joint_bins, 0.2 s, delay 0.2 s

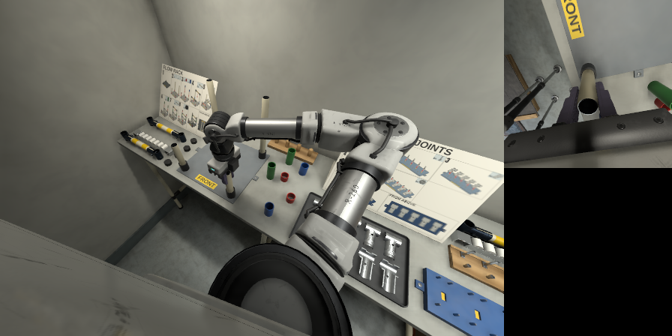R joints 30 103 -91 126 -80 81 20, 566 214 125, 0 1 -100, 96 -26 0, 27. Torso joints 684. Base. Camera 243 22 621, 61 19 -77, 29 -96 0

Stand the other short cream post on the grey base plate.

128 128 128 128 128 128 128 106 128 128 128 128
